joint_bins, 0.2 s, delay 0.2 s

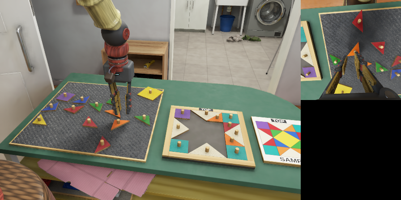R joints 15 18 37 91 -1 34 -16, 559 -147 929, 0 -1 -100, -2 100 -1, 26. Torso joints 287. Camera -114 -404 1430, 82 19 -55, 22 -98 -1

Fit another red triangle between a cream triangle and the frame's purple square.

111 123 132 136 128 120 165 49 128
